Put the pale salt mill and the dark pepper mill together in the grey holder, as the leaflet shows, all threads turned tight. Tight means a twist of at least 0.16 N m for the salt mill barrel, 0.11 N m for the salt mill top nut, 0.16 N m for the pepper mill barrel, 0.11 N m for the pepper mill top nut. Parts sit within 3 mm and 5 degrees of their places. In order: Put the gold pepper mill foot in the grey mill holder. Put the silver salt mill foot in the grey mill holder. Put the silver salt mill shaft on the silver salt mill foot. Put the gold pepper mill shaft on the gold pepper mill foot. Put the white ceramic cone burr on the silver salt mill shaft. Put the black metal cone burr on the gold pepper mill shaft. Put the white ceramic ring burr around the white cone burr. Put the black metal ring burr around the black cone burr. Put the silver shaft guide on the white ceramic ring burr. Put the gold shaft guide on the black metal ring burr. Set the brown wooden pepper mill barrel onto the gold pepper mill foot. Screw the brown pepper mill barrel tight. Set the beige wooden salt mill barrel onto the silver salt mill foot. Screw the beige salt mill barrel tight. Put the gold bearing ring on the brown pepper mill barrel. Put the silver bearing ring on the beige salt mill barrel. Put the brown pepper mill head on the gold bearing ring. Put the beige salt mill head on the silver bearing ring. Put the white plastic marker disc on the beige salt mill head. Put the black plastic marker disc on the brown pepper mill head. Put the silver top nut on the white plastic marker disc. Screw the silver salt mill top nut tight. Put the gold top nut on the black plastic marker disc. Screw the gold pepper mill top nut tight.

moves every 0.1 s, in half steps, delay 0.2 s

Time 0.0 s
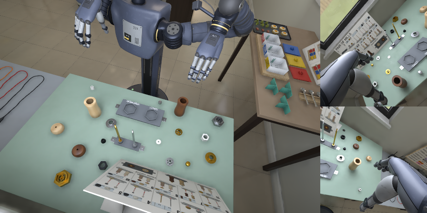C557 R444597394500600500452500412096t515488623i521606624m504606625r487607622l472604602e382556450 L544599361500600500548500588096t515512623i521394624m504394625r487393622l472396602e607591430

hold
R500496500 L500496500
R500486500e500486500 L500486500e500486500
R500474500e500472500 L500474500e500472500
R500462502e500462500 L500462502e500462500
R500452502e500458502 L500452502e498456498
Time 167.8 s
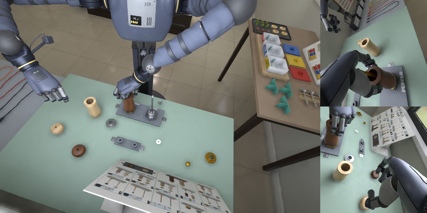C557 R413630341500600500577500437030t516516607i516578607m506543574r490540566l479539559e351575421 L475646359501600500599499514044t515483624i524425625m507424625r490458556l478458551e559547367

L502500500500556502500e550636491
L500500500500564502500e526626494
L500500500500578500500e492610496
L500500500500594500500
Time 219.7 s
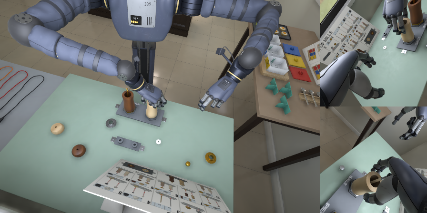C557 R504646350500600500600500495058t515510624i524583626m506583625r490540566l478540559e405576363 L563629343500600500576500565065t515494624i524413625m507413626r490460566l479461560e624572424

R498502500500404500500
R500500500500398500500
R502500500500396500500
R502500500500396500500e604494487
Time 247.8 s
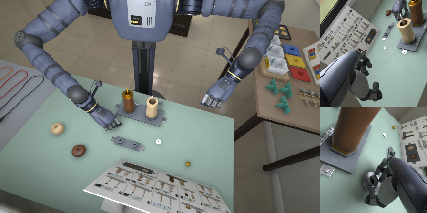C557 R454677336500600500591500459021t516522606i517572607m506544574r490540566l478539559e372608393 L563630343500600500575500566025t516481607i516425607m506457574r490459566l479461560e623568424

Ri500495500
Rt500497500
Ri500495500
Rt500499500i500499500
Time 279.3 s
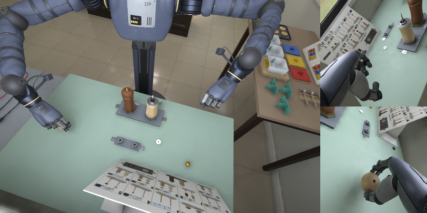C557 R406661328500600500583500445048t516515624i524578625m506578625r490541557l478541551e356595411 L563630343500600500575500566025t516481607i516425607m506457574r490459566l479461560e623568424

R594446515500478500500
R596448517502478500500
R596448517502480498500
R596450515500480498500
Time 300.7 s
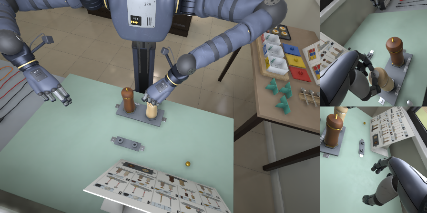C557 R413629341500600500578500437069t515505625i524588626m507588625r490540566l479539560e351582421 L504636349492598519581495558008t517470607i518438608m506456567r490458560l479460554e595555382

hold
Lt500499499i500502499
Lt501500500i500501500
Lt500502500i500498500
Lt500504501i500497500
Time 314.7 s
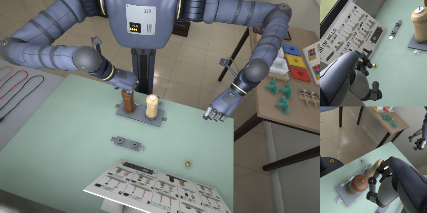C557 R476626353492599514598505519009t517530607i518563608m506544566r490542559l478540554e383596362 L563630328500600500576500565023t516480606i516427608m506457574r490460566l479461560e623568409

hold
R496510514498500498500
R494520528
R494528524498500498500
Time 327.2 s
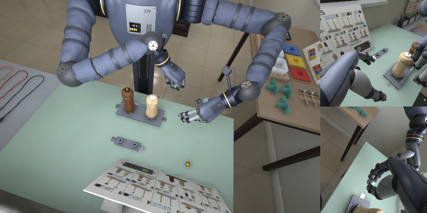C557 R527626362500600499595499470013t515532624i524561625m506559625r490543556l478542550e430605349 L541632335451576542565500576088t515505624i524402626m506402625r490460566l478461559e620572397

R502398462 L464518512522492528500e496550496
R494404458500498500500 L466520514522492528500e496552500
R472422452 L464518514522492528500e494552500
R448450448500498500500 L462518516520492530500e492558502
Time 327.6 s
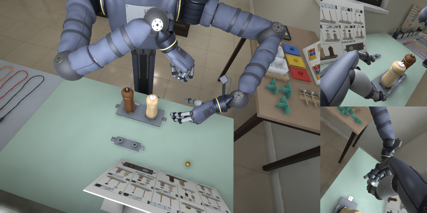C557 R528604355500600499596500472013t515532624i524561625m506559625r490543556l478542550e435592346 L533635337434556550560500580088t515505624i524402626m506402625r490460566l478461559e619581395

R432502461500498500500 L460518516520490530500e490574512
R428552481500498500500 L460518516520490530500e488588524
R436582499 L462518516520492530500e482592528
R446586507500498500500 L464516518520492530500e478588530
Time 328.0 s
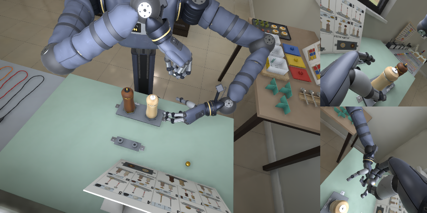C557 R519594345500600499596500473013t515532624i524561625m506559625r490543556l478542550e427587345 L524638341421533552555500583088t515505624i524402626m506402625r490460566l478461559e617594395

R458578512500498502500 L468514518518492528500e476578532
R466568512500498502500 L472510516514492524500e476566530
R474554512 L482506510508496514500e484538518
R480540510500498500500
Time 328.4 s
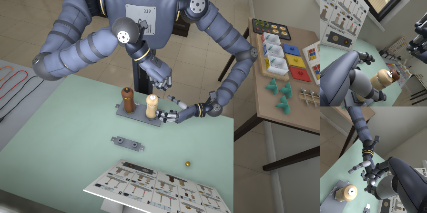C557 R507611346500600499597500475013t515532624i524561625m506559625r490543556l478542550e413600350 L516640344414507550550500586088t515505624i524402626m506402625r490460566l478461559e613612402

R490522504
hold
hold
hold
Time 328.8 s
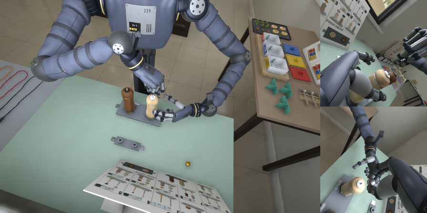C557 R503620348500600499597500476013t515532624i524561625m506559625r490543556l478542550e407605353 L514640345413500549549500587088t515505624i524402626m506402625r490460566l478461559e611617404

L486498508t500495500i500504500m500504500e496510506
L470498516i500505500m500505500e492522512
L464500520t500495500m500505500e488526514
L466500518t500495500i500504500m500505500e488524512
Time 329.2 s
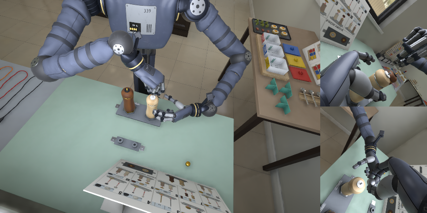C557 R503620347500600499597500476013t515532624i524561625m506559625r490543556l478542550e407605353 L513640345413500549549500587086t515504624i524403626m506402625r490460566l478461559e610617404

L474498516t500495500i500504500m500505500e490518510
L482500510t500495500i500504500m500505500e492514508
L490500506t500495500i500504500m500505500e496508504
Lt500495500i500504500m500505500e500502502
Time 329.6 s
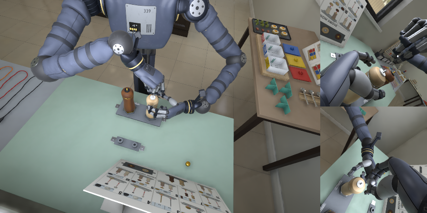C557 R503620347500600499597500476013t515532624i524561625m506559625r490543556l478542550e407605353 L506640349413500549549500587073t515497624i524409626m506409625r490460566l478461559e608622407

Lt500495500i500504500m500505500
Lt500496500i500505500m500505500
Lt500496500i500505500m500505500
Lt500496500i500505500m500505500
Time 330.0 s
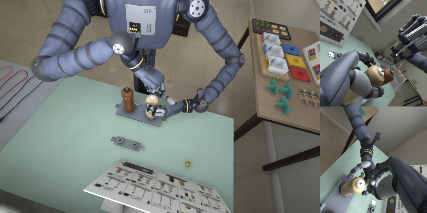C557 R503620347500600499597500476013t515532624i524561625m506559625r490543556l478542550e407605353 L505640350413500549549500587062t515491624i524414626m506415625r490460566l478461559e607623407

Lt500496500i500505500m500505500
Lt500496500i500505500m500505500
Rt500510497i498493498 Lt500501500i500505500m500499500
Li500505500m500499500
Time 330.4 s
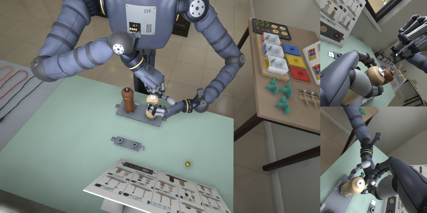C557 R503620347500600499597500476013t515532624i524561625m506559625r490543556l478542550e407605353 L505640350413500549549500587052t515487624i524420626m506421625r490460566l478461559e607623407

Lt500494499i500503499m500503499
Lt501480498i499507499m500510498r500500497l501499498
Lt502469493i498512497m500515496
Lt502467493i498515498m500515496r500500497l501499497
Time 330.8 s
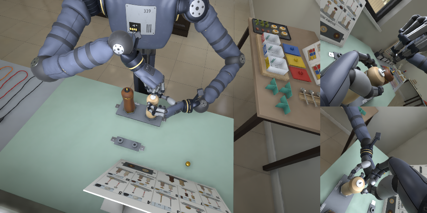C557 R503620347500600499597500476013t515532624i523561625m506559625r490543556l478542550e407605353 L505640350413500549549500587051t515488624i524423626m506421625r490460566l478461559e607623407

R500502502 Lt502468492i498517497m499517496r500500497
R502516510 Lm499517495r500500497l500500498
R504528518 Lr500500497l500500498
R504534514498500500500 Lt502468492r500500497l500500498
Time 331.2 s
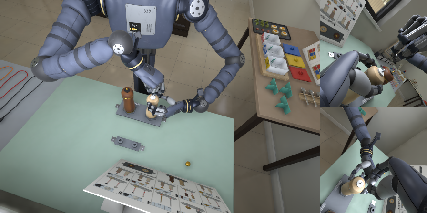C557 R503620348500600499597500476013t514532624i523561625m506559625r490543556l478542550e407606353 L505640350413500549549500587047t515485624i524424625m506422625r490460563l479460556e607623407

R502530508 L500500500
R500520502 Lr500499497l500499498
R500512500
R500508500
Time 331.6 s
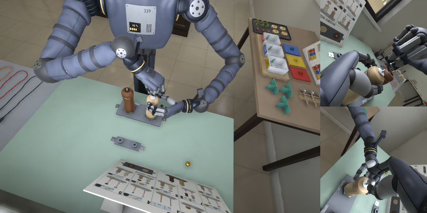C557 R504627350500600498597500476013t514532624i523561625m506559625r490543556l478542550e407609355 L505640350413500549549500587047t515485624i524424625m506423625r490460560l479460554e607623407

R500506500 Lr500499498l500499498
R498504500
hold
R500500500 Lr499499499
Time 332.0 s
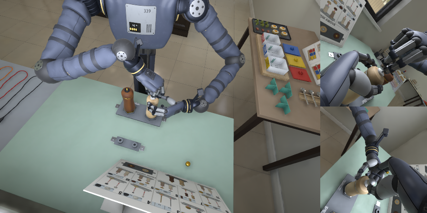C557 R504629350500600498597500476013t514532624i523561625m506559625r490543556l478542550e406611356 L505640350413500549549500587047t515485624i524424625m506423625r490459557l478459552e607623407

hold
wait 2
R500500500502500500500t502515496i499490497m500493497
R500500500504494500500t502517495
R500500502502456500500i499489496m500492496
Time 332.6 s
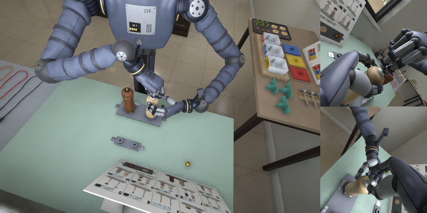C557 R504629350500600499597500476013t514532624i523561625m506559625r490543556l478542550e406611356 L505640350413500549549500587047t515485624i524424625m506423625r490458556l478458551e607623407

R500500500500416500500t502517494i498489496
R500500498500396500500
R500500500500392500500m500493497
R500498500500392500500
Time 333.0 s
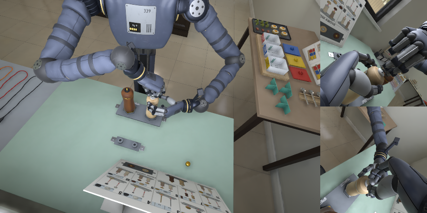C557 R504629350499600500599501516012t515532624i524560625m506558624r490543556l478542550e407609355 L505640350413500549549500587047t515485624i524424625m506423625r490458556l478458551e607623407

R500498500500392500500
R502500500500390500500e574454473
R502500502500390500500e572416467
R500498500500392500500e574390469
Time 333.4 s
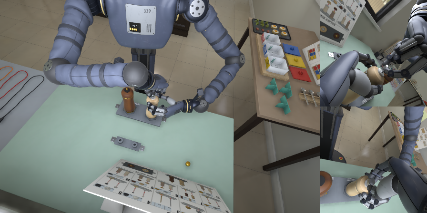C557 R504629350500600500557500582012t515532624i523560625m506558624r490543556l478542550e419605350 L505640350413500549549500587047t515485624i524424625m506423625r490458556l478458551e607623407

R500498500500392500500e576384481
R500500500500392500500e578408495
R500500500500392500500e578430503
R500500500500392500500
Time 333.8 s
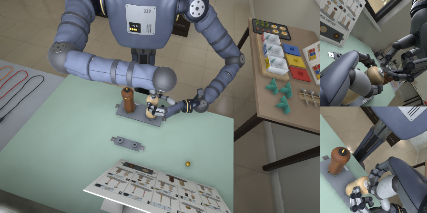C557 R504629350500600500480501598012t515532624i523560625m506558624r490543556l478542550e435584345 L505640350413500549549500587047t515485624i524424625m506423625r490458556l478458551e607623407

R500500500500400500500e552472510
R500502500500438502500
R500504500500476502500
R498506500500496500500
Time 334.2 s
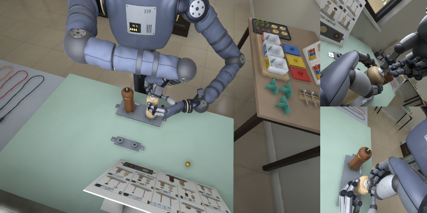C557 R504629350500600500420500559012t515532624i523560625m506558624r490543556l478542550e449574346 L505640350413500549549500587047t515485624i524424625m506423625r490458556l478458551e607624407

R498506498500508500500
R500502498500548500500
R500500500498588500500t504518494e456512490
R498502500500610500500
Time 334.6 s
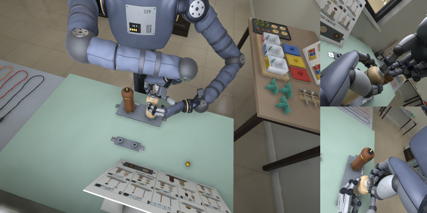C557 R504630350500600500420500560012t514532624i523560625m506558624r490543556l478542550e451574346 L505640350413500549549500587047t515485624i524424625m506423625r490458556l478458551e607624407

R496502498500614498500e418514489
R498500498500614498500
R498500500500614498500e396506499
R498500500500616498500
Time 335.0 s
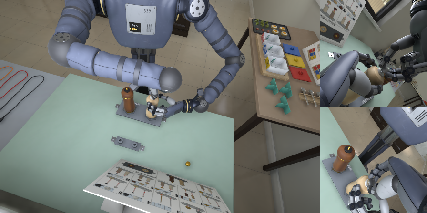C557 R504630350500600499486501599012t514532624i523560625m506558624r490543556l478542550e439577344 L505640350413500549549500587047t515485624i524424625m506423625r490458556l478458551e607623407

R498500500500616500500e396488511
R498500500502614498500e404472517
R498500500500612498500
R498500500500598498500
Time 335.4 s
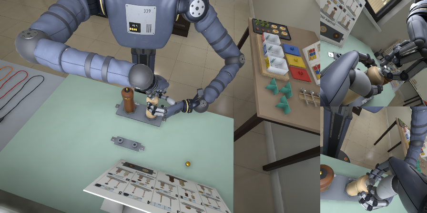C557 R504630350499600499564502577012t515532624i523560625m506558624r490543556l478542550e418576345 L505640350413500549549500587047t515485624i524424625m506423625r490458556l478458551e607623407

R500500502500584498500
R500500500500576498500e480430516
R500500500500570498500
R500502502500564498500e500458508
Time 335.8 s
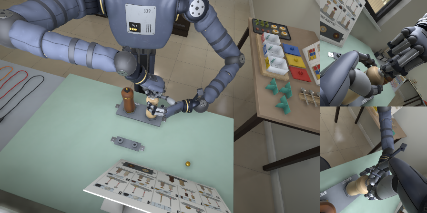C557 R504630350499600499598501520012t515532624i523560625m506558624r490543556l478542550e405566349 L505640350413500549549500587047t515485624i524424625m506423625r490458556l478458551e607623407

R500502504500562498500e494510500
R498502504500568500500e494554492
R498502500500582500500e510578486
R500500500500596500500
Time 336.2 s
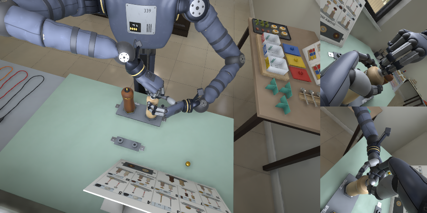C557 R504630350500600500596500473012t515532624i523560625m506558624r490543556l478542550e404559350 L505640350413500549549500587047t515485624i524424625m506423625r490458556l478458551e607623407

R502500500500606500500
R504500500500610500500
R502500502498612500500
R502500502498614500500e618514487
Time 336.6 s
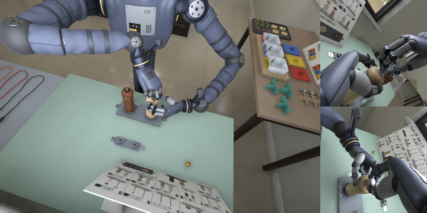C557 R504630350500600501555500416012t515532624i523560625m506558624r490543556l478542550e411570347 L505640350413500549549500587047t515485624i524424625m506423625r490458556l478458551e608624407

R500500502500614502500e618486497
R500500502500614502500e604490503
R502500500500614502500e592500509
R502500502500606502500e572490511
